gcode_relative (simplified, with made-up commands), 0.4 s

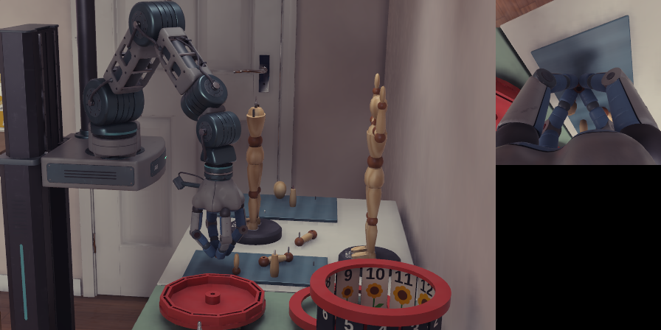R 401 -415 50, 0 0 -100, 90 44 0, 11, tips 0 -13 157, 15 0 157, 0 16 157, -15 0 157. Base. Camera 620 -1902 631, -10 96 -25, 99 11 1

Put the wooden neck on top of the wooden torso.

G91 G1 X7.6 Y22.2 Z92.9 A-0.2 B0.3 C1.0 S0.0
